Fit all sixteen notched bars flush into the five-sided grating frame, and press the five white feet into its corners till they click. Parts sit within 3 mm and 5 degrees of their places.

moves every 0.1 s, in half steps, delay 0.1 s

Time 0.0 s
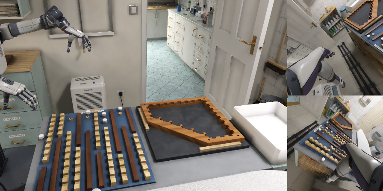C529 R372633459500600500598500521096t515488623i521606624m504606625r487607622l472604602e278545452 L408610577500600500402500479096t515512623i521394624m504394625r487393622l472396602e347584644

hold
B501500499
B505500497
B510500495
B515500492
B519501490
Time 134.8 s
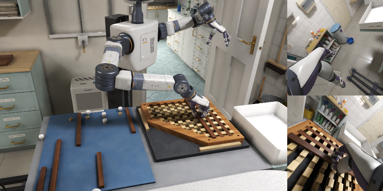C529 R569665493506600503598494520013t515532624i525560625m506561625r490543556l478542551e462607477 L616610614500600500405500531096t515512623i521394624m504394625r487393622l472396602e598591700

hold
hold
Rt501508498i499495499m500497499
Rt499500500i500500501m500499500
Rt500498500i500502500m500502500
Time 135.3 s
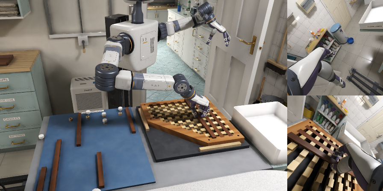C529 R569665493506600501598494521014t515532624i525560626m506561625r490543556l478542551e462607477 L616610614500600500405500531096t515512623i521394624m504394625r487393622l472396602e598591700

Rt500496500i500504500m500504500
Ri500504499m500504499
Ri500504500m500502500r500500501l500500501
Rm500501500r500500503l500498504
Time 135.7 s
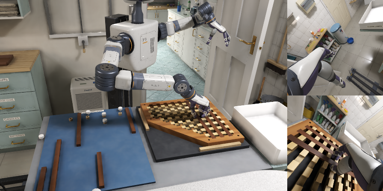C529 R569665493506600501598494521022t515528624i525564626m506565625r490543556l478542551e462607477 L616610614500600500405500531096t515512623i521394624m504394625r487393622l472396602e598591700

Ri499501500m500501501r500499504l500499503
Rr500498507l501498505
R500498500m501501500r500499504l500500503
R496488501r500501503l500500503
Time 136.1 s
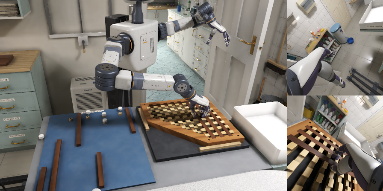C529 R569665493506600501598494521023t515528624i524566626m506566625r490541562l478540556e462607477 L616610614500600500405500531096t515512623i521394624m504394625r487393622l472396602e598591700

R488472502498500500500r500500502l500500502
R464464502r500500502
R431466501
R401478500500500502500r500499501l501500501
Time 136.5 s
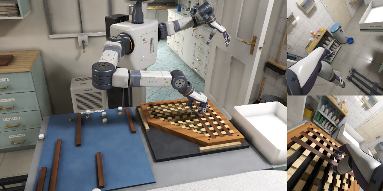C529 R564659493506600500598494521024t515528624i524566625m507566625r490541564l478540558e458606477 L616610614500600500405500531096t515512623i521394624m504394625r487393622l472396602e598591700

R389490501501500504500r500499501
R383498500
R383500500501498504500r500500501l500499501
R383502502501498504500
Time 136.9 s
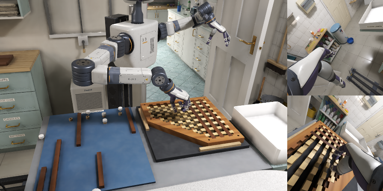C529 R541657493505600500598495520024t515528624i524566625m507566625r490540565l479540559e437604480 L616610614500600500405500531096t515512623i521394624m504394625r487393622l472396602e598591700

R383502502
R381500501501500504500
R383500500
R381502501501498504500
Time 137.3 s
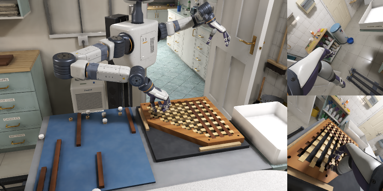C529 R514657493503600500598497521024t515528624i524566625m507566625r490540566l478539560e409599495 L616610614500600499405500531096t515512623i521394624m504394625r487393622l472396602e598591700

R381502501501498504500e411488587
R389510501e421494590
R399526502501500504500e438496581
R423540502
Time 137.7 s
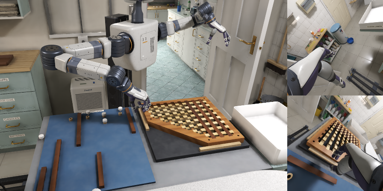C529 R491659493501600500598499522024t515528624i524566625m507566625r490540566l478539560e393597513 L616610614500600500405500531096t515512623i521394624m504394625r487393622l472396602e598591700

R457544499
R484536499
R494518499
hold
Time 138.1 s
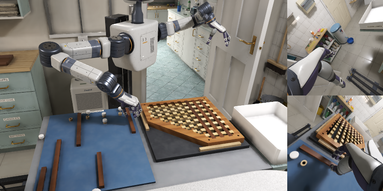C529 R485666493500600500598500522024t515528624i524566625m507566625r490540566l478539560e390596517 L616610614500600500405500531096t515512623i521394624m504394625r487393622l472396602e598591700

R500500500
hold
R502502500
R500514498
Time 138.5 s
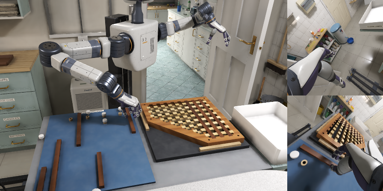C529 R485666493500600500598500522024t515528624i524566625m507566625r490540566l478539560e390596517 L616610614500600500405500531096t515512623i521394624m504394625r487393622l472396602e598591700

R500528498500498500500
R500534500
R500532500t500505500i500495500m500496500
R500522500
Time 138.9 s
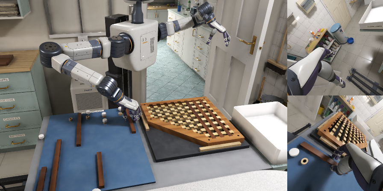C529 R485671493500600500597500523023t515528624i524566625m507566625r490540566l478539560e391596515 L616610614500600500405500531096t515512623i521394624m504394625r487393622l472396602e598591700

R500510500t500505500i500494500m500496500
Rt500501500i500499500m499500500
Rt501508498i499496499m499498499r500500499l501500499
Rt502515495i499493497m499494498r500500497l501500497
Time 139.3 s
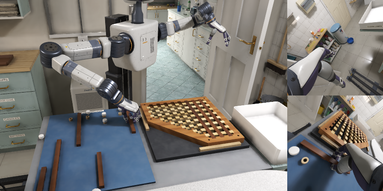C529 R485673493500600500597500523016t515531625i524562626m506563625r490540566l478539560e392596514 L616610614500600500405500531096t515512623i521394624m504394625r487393622l472396602e598591700

Rt502520493i498490497m500492497
Ri498490496r500500497
R500490500i498489496m500491496r500500497l501501497
R500474500
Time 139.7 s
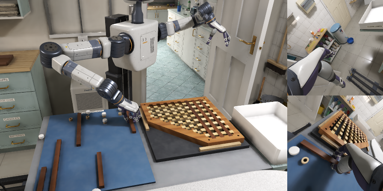C529 R485673493500600500597500523013t515534624i523561625m506562625r490540563l479539557e392596514 L616610614500600500405500531096t515512623i521394624m504394625r487393622l472396602e598591700

R504450499r500500497
R508426501r500500497l500500498
R527420502499500496500
R553430504500500490500r500501497l500500498
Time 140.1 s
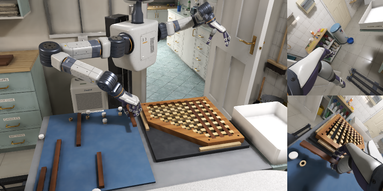C529 R487660493501600500597499522013t515533624i523561625m506561624r490540559l479540553e391596516 L616610614500600500405500531096t515512623i521394624m504394625r487393622l472396602e598591700

R580454504502500486500
R596480503501500484500
R604496504501500482500r499501499l500501499
R606500505501500482500
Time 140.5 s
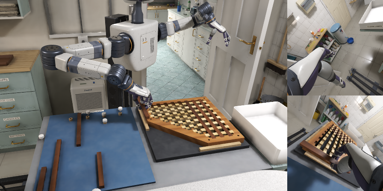C529 R506654494512599500597488523013t515533624i523561625m506561624r490541557l479540552e399598505 L616610614500600500405500531096t515512623i521394624m504394625r487393622l472396602e598591700

R604500506501500482500
R604500506501500482500r500501499l500501499
R600506504499500482500
R590516504499500484500
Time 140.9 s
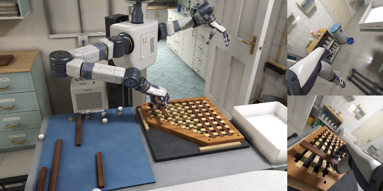C529 R525654495522597502595478522013t515533624i523561625m506561624r490542556l478541551e410600495 L616610614500600500405500531096t515512623i521394624m504394625r487393622l472396602e598591700

R567528503500500486500
R539536502
R514530500499500496500
hold
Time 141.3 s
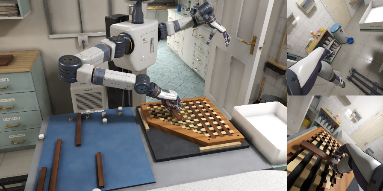C529 R537660496530595502593471523013t515533624i523561625m506561624r490542556l478542551e421603487 L616610614500600500405500531096t515512623i521394624m504394625r487393622l472396602e598591700

R498504498
hold
hold
R500508498502502500500
R500516498
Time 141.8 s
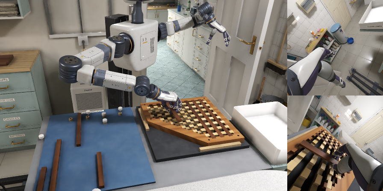C529 R537661496530595501593470523013t515533624i523561625m506561624r490542556l478542551e421603487 L616610614500600500405500531096t515512623i521394624m504394625r487393622l472396602e598591700

R500516500502502500500
R500512500
R501506504502500500500
R499504506504500501500
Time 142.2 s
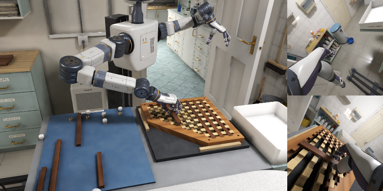C529 R537664496530595502593470521013t515533624i523561625m506561624r490542556l478542551e422603487 L616610614500600500405500531096t515512623i521394624m504394625r487393622l472396602e598591700

R499504504506500501500
R500506500509500503500
R500506498507500507500
R498504498502500512500
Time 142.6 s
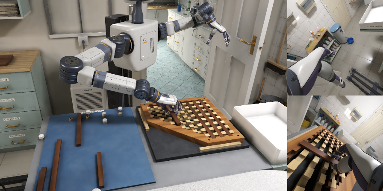C529 R537665496529596507594470520013t514533624i523561625m506561624r490542556l478542551e423604486 L616610614500600500405500531096t515512623i521394624m504394625r487393622l472396602e598591700

R496502499498500514500
R496502499496500515500e513494492
R500500500495500517500
R504500499495500519500
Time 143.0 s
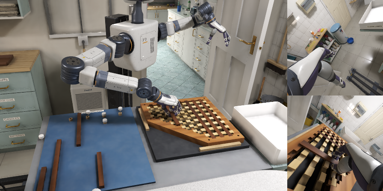C529 R536665496519598506596480520013t515534624i523561625m506562624r490542556l478542551e425603485 L616610614500600500405500531096t515512623i521394624m504394625r487393622l472396602e598590700

R506500499495500521500
R506500499495500519500
R504502499496500513500
R502502500
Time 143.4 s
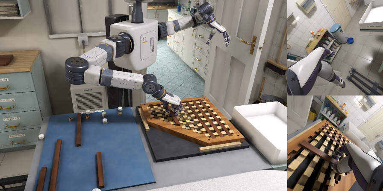C529 R537665496507600503598492521013t515533624i523561625m506561624r490542556l478542551e430603483 L616610614500600500405500531096t515512623i521394624m504394625r487393622l472396602e598590700

R500502500500500502500
hold
hold
Rt502513496i499493498m500494498r500501500
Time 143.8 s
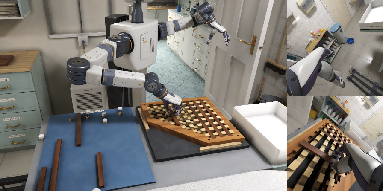C529 R537665496505600502598495521013t514533624i523561625m506561624r490542556l478542551e431603483 L616610614500600500405500531096t515512623i521394624m504394625r487393622l472396602e598590700

Rt501504499i500498499m500498499r500501500
Rt500499500i500501500m500501500r500499500
Rt500497500i500504500m500504500r500499500
Rt500497500m500504500
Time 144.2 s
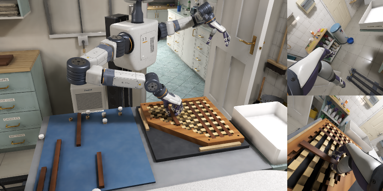C529 R537665496505600502598495521015t515532624i524561625m506562624r490543556l478542551e431603483 L616610614500600500405500531096t515512623i521394624m504394625r487393622l472396602e598590700

hold
Ri500502500m500501500
Ri500502500
hold
Rm500500501
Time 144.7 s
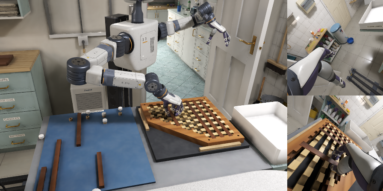C529 R537665496505600502598495521021t515529624i523565625m506565624r490542556l478542551e431603483 L616610614500600500405500531096t515512623i521394624m504394625r487393622l472396602e598590700

R500496500
R494480499i500499500
R481464497t500499500r500500501l500500501
R452460491i500500501m500501500r500500503l500499503
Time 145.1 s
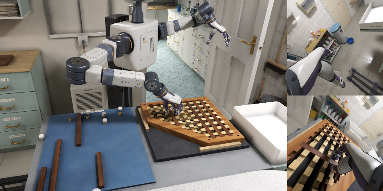C529 R535662496505600502598495520021t515529624i523565625m506565625r490542556l478542551e429602483 L616610614500600500405500531096t515512623i521394624m504394625r487393622l472396602e598590700

R421468488r500499503l501497504
R399482486500500502500i500501500r500499507l500499504
R390492485r500499505e405492564
R388498483l500500502e404496574
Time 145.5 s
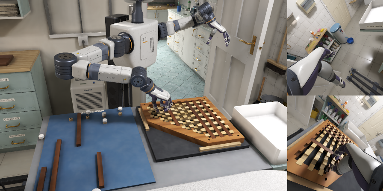C529 R520657493504600502598495521023t514528624i523566625m506566625r490541562l478540555e416600490 L616610614500600500405500531096t515512623i521394624m504394625r487393622l472396602e598590700

R388502483500498502500r500500502l501500502e411498579
R388500485498498502500r500500502e424498581
R388502485m500501500r500500502l500500502e432500584
R388502483500500502500l500500502e439502587
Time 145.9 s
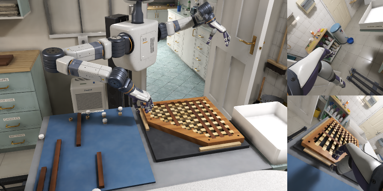C529 R497657490504600501598496521023t514528624i523566625m506566625r490541565l479540557e398600506 L616610614500600500405500531096t515512623i521394624m504394625r487393622l472396602e598591700

R386500482501500504500e446504583
R386500482r500500501
R388500483l501499501
R388500483498500502500
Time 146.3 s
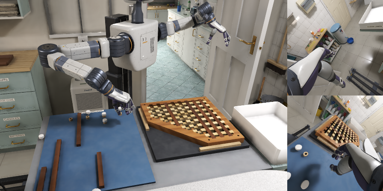C529 R471657486503600501598497521024t514528624i523566625m506567625r490540566l479540559e384600528 L616610614500600500405500531096t515512623i521394624m504394625r487393622l472396602e598591700

R388500483
R388500483
R388502483501498504500
R386504484e490504540
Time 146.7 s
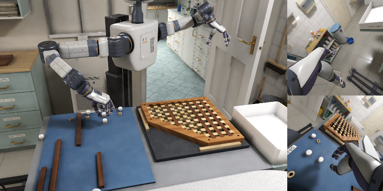C529 R448657483502600500598498522024t514528624i523566625m506567625r490540566l479539560e380601541 L616610614500600500405500531096t515512623i521394624m504394625r487393622l472396602e598591700

R390508483e493506532
R400520483500500502500e496510523
R417534487
R446542492
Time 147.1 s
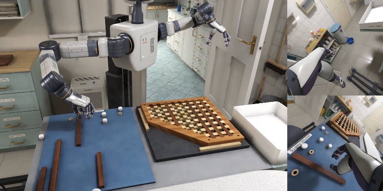C529 R427661479501600500598499522024t514528624i523566625m506567625r490540566l479539560e379603546 L616610614500600500405500531096t515512623i521394624m504394625r487393622l472396602e598591700

R473540496
R492524499498500502500
R500508500498500502500
hold
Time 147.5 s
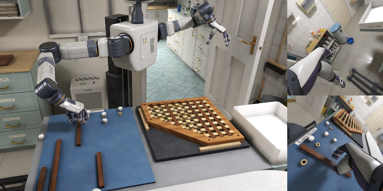C529 R424666479500600500598500522024t514528624i523566625m506567625r490540566l479539560e379604546 L616610614500600500405500531096t515512623i521394624m504394625r487393622l472396602e598591700

hold
R500502498
R500514500
R500528500
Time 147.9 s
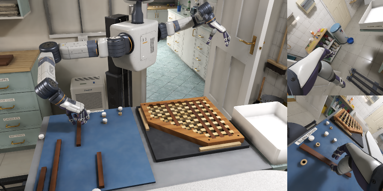C529 R424666479500600500598500522024t514528624i523566625m506567625r490540566l479539560e379604546 L616610614500600500405500531096t515512623i521394624m504394625r487393622l472396602e598591700

R500534500
R500532500t501505500i500496500m500496500
R500522500
Ri500496500m500496500
